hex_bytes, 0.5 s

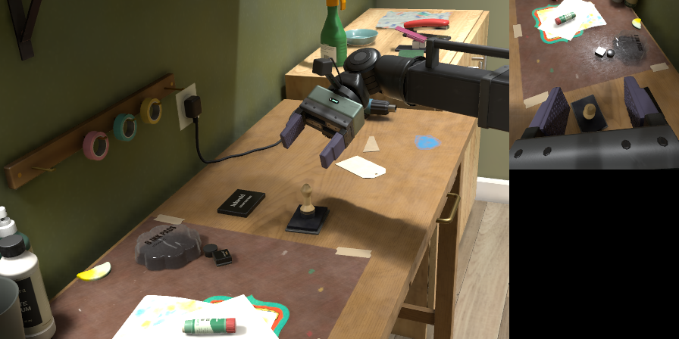R 52 443 1000, -64 48 -61, -76 -25 60, 70. Camera 584, -4 43 90, 100 8 0

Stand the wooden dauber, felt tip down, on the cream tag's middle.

6E87A88BC89A5CB4B0419
